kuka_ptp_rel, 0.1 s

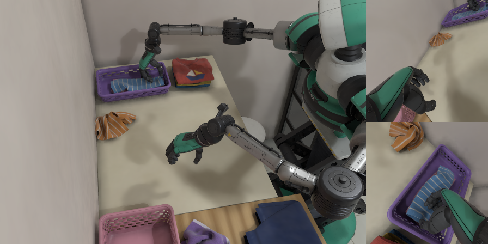R joints 82 45 -61 34 74 -77 -16, 598 -502 811, -44 0 -90, 90 3 -44, 35, tips 15 22 125, 21 72 126, 4 72 125, -13 73 122, -28 75 109. L joints 98 44 -89 102 68 -57 34, 573 70 903, 0 0 -100, -86 50 0, 49, tips 15 -15 124, 21 -79 125, 4 -79 125, -13 -80 122, -27 -82 109. Torso joints 198. Base. Camera 725 788 1772, -14 -71 -69, -98 19 0

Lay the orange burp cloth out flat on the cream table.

R: PTP_REL {A1 -0.88, A2 2.33, A3 0.73, A4 4.20, A5 0.17, A6 0.80, A7 2.06}
R: GRIP(35.2)
L: PTP_REL {A1 -0.04, A2 -0.02, A3 0.00, A4 -0.13, A5 0.06, A6 0.06, A7 -0.11}
